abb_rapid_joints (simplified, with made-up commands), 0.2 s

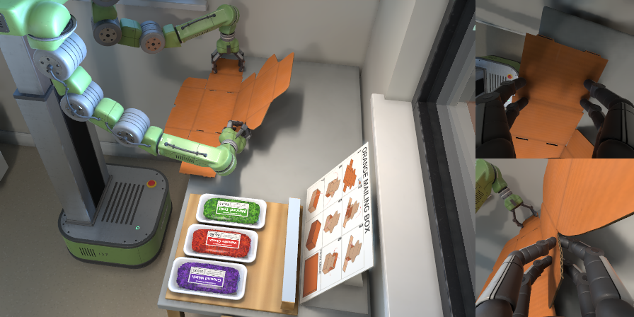R joints 8 9 40 35 106 -109 58, 580 -29 848, 10 94 -33, 86 -25 -45, 0, tips 19 -2 144, 18 10 146, -18 3 146, -18 -10 148. L joints 25 -8 61 52 49 -132 -143, 479 378 797, 0 0 -100, 97 23 0, 91, tips 18 53 147, 18 -53 146, -18 -53 146, -18 52 147. Torso joints 657. Base. Camera 725 -1274 2104, -8 66 -75, 99 13 1
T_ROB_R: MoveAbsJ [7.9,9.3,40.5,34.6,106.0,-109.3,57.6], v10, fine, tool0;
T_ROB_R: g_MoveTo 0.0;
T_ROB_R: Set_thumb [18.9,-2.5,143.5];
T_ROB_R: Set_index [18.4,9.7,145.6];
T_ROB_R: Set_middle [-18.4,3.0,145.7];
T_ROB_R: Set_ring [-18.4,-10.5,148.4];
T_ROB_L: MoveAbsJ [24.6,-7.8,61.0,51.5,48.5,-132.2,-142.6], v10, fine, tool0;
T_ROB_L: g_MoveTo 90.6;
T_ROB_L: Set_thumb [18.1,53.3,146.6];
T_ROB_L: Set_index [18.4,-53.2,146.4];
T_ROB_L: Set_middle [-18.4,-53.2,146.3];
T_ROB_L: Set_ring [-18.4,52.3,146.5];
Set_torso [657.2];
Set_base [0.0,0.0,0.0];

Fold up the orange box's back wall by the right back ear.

T_ROB_R: MoveAbsJ [7.8,6.4,41.5,39.1,107.1,-113.1,47.9], v100, fine, tool0;
T_ROB_R: g_MoveTo 0.2;
T_ROB_R: Set_thumb [18.5,12.9,135.0];
T_ROB_R: Set_index [18.4,-24.7,126.4];
T_ROB_R: Set_middle [-18.4,-24.8,125.7];
T_ROB_R: Set_ring [-18.4,31.5,116.4];
T_ROB_L: MoveAbsJ [24.5,-7.8,59.6,51.9,47.3,-130.3,-143.2], v30, fine, tool0;
T_ROB_L: g_MoveTo 75.4;
T_ROB_L: Set_thumb [18.1,53.1,146.7];
T_ROB_L: Set_index [18.4,-46.8,147.4];
T_ROB_L: Set_middle [-18.4,-52.7,146.5];
T_ROB_L: Set_ring [-18.4,55.9,146.6];
Set_base [-0.1,0.0,0.0];
